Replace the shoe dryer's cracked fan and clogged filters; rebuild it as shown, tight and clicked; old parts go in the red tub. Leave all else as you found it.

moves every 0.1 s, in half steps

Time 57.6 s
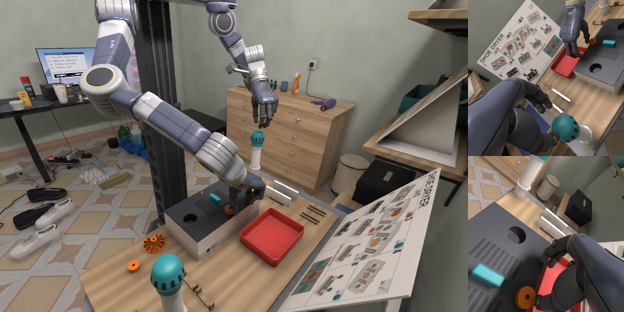C528 R509604375500600500569500572049t508512624i524576625m506576625r490540566l478539560e427530384 L525568442500600500464500593036t515479625i524428625m506428626r490459566l478461559e527551536

R483498535t503507500e474504496
R470498524t507507500
R463500505t510502500
R467500489t510497501
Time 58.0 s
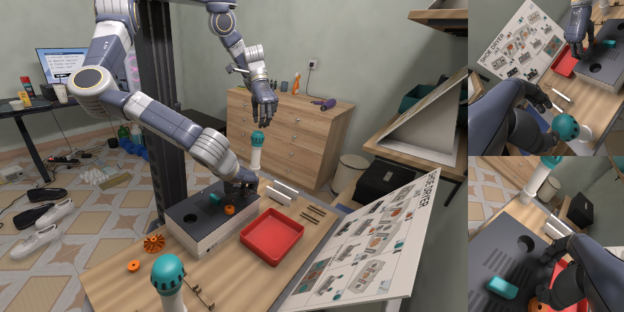C528 R504604379501600500569500572035t513526623i524576625m506576625r490540566l478539560e420531383 L525568442500600500464500593036t515479625i524428625m506428626r490459566l478461559e527551536

R472502476t507493501
R484502469t504490501
R497500466t499488501
R499500466t495489501
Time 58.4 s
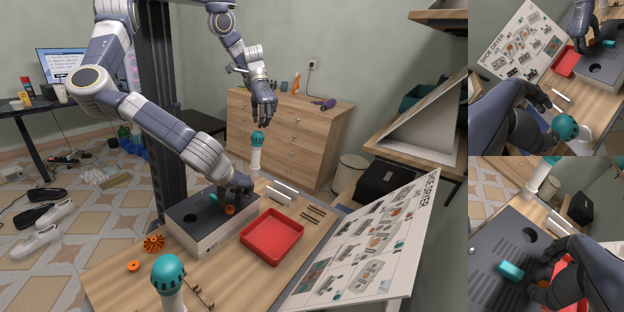C528 R502604373500600500569500572043t523518624i524576625m506576625r490540566l478539560e420531383 L524568442500600500464500593036t515479625i524428625m506428626r490459566l478461559e527551536

R490502469t492491501
R485500481t492496500
R491498493t497502500
Rt499504500
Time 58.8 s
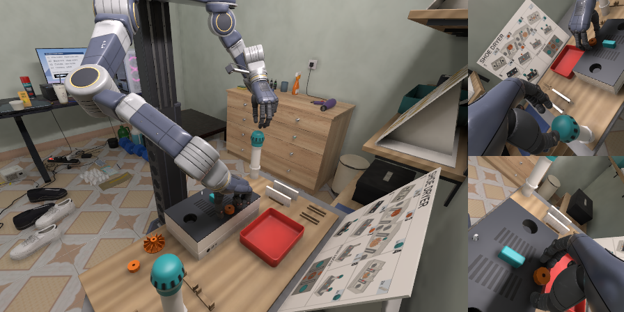C528 R500604369500600500569500572048t515514624i524576625m506576625r490540566l478539560e420531383 L525568442500600500464500593036t515479625i524428625m506428626r490459566l478461559e527551536

R498498502t500504500
hold
hold
R511498511
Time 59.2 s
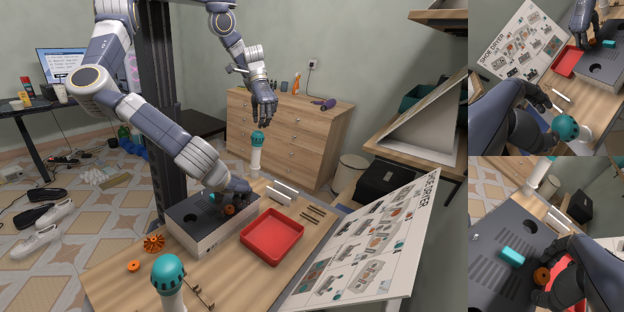C528 R500604369500600500569500572045t515517624i524576625m506576625r490540566l478539560e420531383 L525568442500600500464500593036t515479625i524428625m506428626r490459566l478461559e527551536

R523498518
R525498512
R524496504
R525496508500500500500t499505500
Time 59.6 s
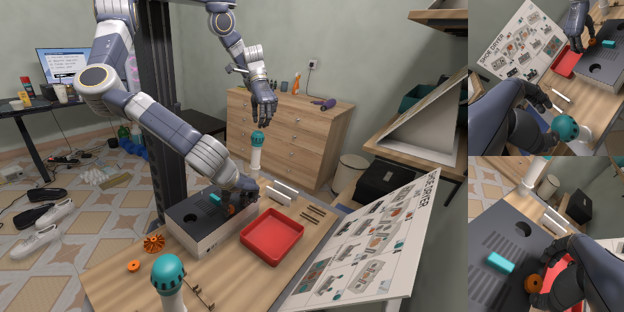C528 R505604371500600500569500572049t515512625i524576625m506576625r490540566l478539560e425530383 L524568442500600500464500593036t515479625i524428625m506428626r490459566l478461559e527551536

R525498514
R522498526t500508499e514496499
R513498535t502509499
R497498538t504510499
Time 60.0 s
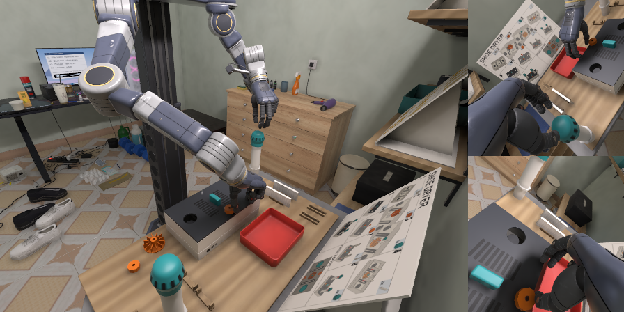C528 R510604375500600500569500572044t511517624i524576625m506576625r490540566l478539560e427530383 L525568442500600500464500593036t515479625i524428625m506428626r490459566l478461559e528551536

R479498532t506507500
R466498519t506503500
R466498503t504499500
R471500488t502497500
